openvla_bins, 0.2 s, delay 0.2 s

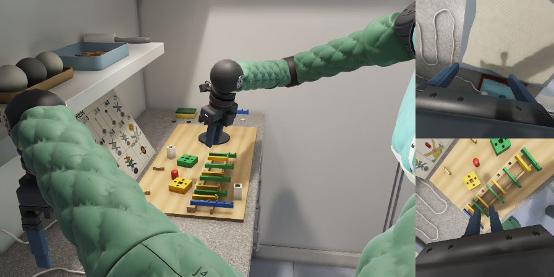R 14 8 1114, -17 82 54, 66 -31 68, 20. L -243 162 639, 2 92 40, -14 40 -91, 110. Base. Camera 642, -2 -92 -40

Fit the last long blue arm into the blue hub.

129 160 116 129 97 114 46 128 128 128 128 128 128 255 128 128 128
